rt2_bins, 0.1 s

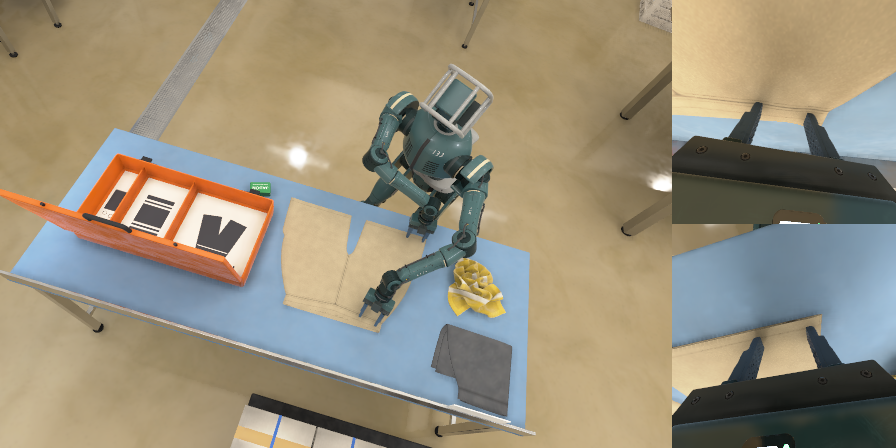R 271 211 19, 14 10 -98, -55 84 1, 60. L 689 339 19, 47 16 -87, -31 95 1, 59. Base. Camera 1261 451 1599, -41 -28 -87, -74 66 14

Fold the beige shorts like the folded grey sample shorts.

0 128 128 127 128 128 128 116 128 128 127 128 128 128 119 128 128 128
